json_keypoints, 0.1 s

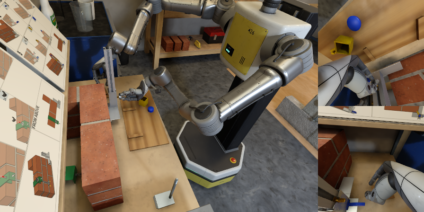R 762 -162 123, -3 48 -88, 93 -31 -20, 9, tips 16 33 134, 16 69 135, 7 47 80, -11 44 71. L 681 -70 98, 100 -1 -3, 3 25 97, 6, tips 16 -33 135, 17 -62 136, 7 -49 68, -11 -46 60. Base. Camera 774 637 732, -28 -66 -70, -95 31 9
{"right": {"points": [765.6, -219.0, 228.1, 748.3, -157.3, 125.7, 774.9, -166.1, 119.9], "thumb": [15.7, 33.0, 134.0], "index": [16.4, 69.0, 135.3], "middle": [7.1, 46.6, 79.9], "ring": [-10.9, 43.6, 70.8]}, "left": {"points": [560.8, -68.1, 101.0, 681.1, -66.4, 110.4, 680.4, -72.9, 85.3], "thumb": [15.6, -33.2, 134.7], "index": [17.5, -62.3, 135.6], "middle": [7.2, -48.5, 67.9], "ring": [-11.0, -46.2, 60.3]}, "base": [0.0, 0.0, 0.000]}

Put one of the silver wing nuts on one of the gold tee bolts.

{"right": {"points": [765.5, -218.8, 228.2, 748.3, -157.1, 125.7, 774.8, -165.9, 120.0], "thumb": [15.7, 33.0, 133.9], "index": [16.3, 69.1, 134.8], "middle": [7.1, 46.8, 79.8], "ring": [-10.8, 43.6, 70.7]}, "left": {"points": [562.9, -68.2, 101.4, 683.1, -67.3, 107.8, 682.5, -72.3, 88.5], "thumb": [16.7, -46.2, 131.2], "index": [19.3, -49.6, 131.1], "middle": [7.2, -48.6, 67.9], "ring": [-11.0, -45.7, 60.5]}}
